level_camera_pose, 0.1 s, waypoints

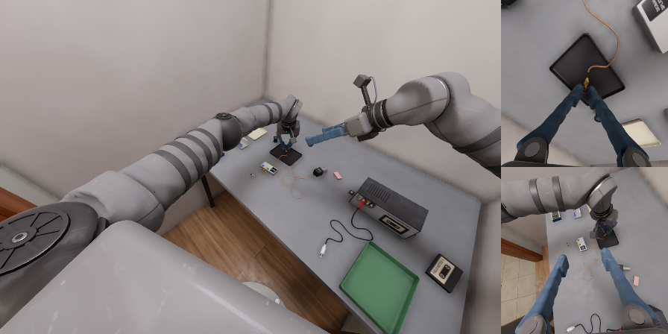R 222 335 430, -44 74 51, 79 5 61, 70. L 187 581 660, 13 97 19, -99 11 9, 6. Camera 624, 0 75 66, 100 0 0
R555584357456574551579505561070 L547645415513597519401511509006

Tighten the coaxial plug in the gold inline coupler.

R555584358457574551580505560070 L547645415513597519401511509000
